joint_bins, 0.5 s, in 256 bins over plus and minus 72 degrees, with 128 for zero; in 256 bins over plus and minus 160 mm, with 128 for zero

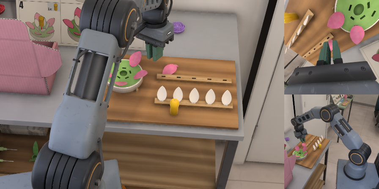R joints 29 45 79 -6 66 21, 502 -260 109, -20 1 -98, 72 68 -14, 9. Torso joints 496. Camera -421 -69 1069, 63 -10 -77, -17 -99 0

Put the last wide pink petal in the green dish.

135 130 132 131 101 139 26 128
